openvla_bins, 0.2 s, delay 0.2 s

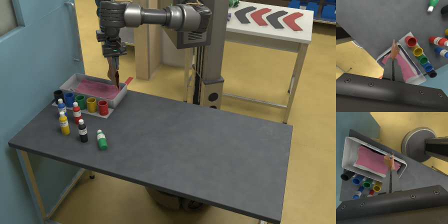R -314 -322 1903, -2 80 61, 95 -18 26, 2. L -258 -222 1772, -1 80 60, -95 19 -26, 2. Base. Camera 1142, 1 -80 -61

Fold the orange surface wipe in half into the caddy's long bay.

128 128 128 128 128 128 10 128 128 128 128 128 128 9 128 128 128
